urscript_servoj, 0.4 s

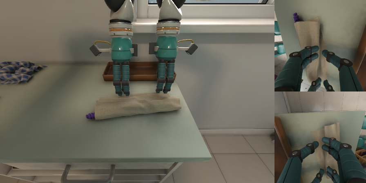R joints 84 33 -84 72 101 -83 -125, 452 -79 835, -29 1 -96, -96 1 29, 7, tips 0 -13 145, 12 13 147, -12 11 147. L joints 99 26 -110 70 -56 69 50, 440 41 835, -30 1 -95, 95 -2 -30, 8, tips 0 13 145, 12 -11 146, -12 -12 146. Torso joints 486. Base. Head 0 42. Camera 192 0 1050, 74 0 -67, 0 -100 0
servoj([1.4591, 0.5707, -1.4654, 1.2561, 1.7574, -1.4540, -2.1870]) # right
rq_move(240) # right
set_thumb([0.000, -0.013, 0.145]) # right
set_index([0.012, 0.013, 0.147]) # right
set_middle([-0.012, 0.011, 0.147]) # right
servoj([1.7321, 0.4498, -1.9124, 1.2239, -0.9762, 1.1970, 0.8710]) # left
rq_move(238) # left
set_thumb([0.000, 0.013, 0.145]) # left
set_index([0.012, -0.011, 0.146]) # left
set_middle([-0.012, -0.012, 0.146]) # left
set_torso([0.486])
set_base([0.000, 0.000, 0.0000])
set_head([-0.0015, 0.7331])

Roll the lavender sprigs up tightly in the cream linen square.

servoj([1.4429, 0.5527, -1.4806, 1.2269, 1.7500, -1.4323, -2.2036]) # right
rq_move(255) # right
set_thumb([0.000, -0.007, 0.145]) # right
set_index([0.012, 0.006, 0.147]) # right
set_middle([-0.012, 0.005, 0.147]) # right
servoj([1.7046, 0.4293, -1.9168, 1.1943, -0.9810, 1.1906, 0.8598]) # left
rq_move(255) # left
set_thumb([0.000, 0.005, 0.145]) # left
set_index([0.012, -0.004, 0.147]) # left
set_middle([-0.012, -0.004, 0.147]) # left
